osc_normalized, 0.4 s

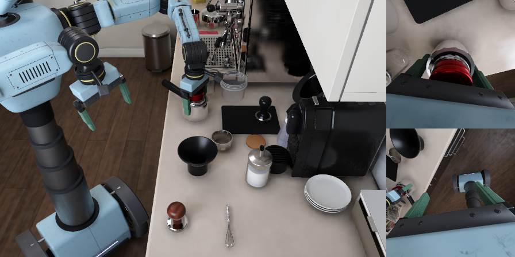R 387 84 1148, 1 18 -98, 3 -98 -18, 110. L 339 438 956, 0 0 -100, 22 -98 0, 94. Camera 1063 -236 1721, -55 50 -67, 68 73 -2

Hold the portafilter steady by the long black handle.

[-0.217, 0.363, -0.259, 0.439, -0.026, 0.047, -0.29, 0.030, -0.035, 0.040, 0.002, -0.001, 0.171, -0.52]
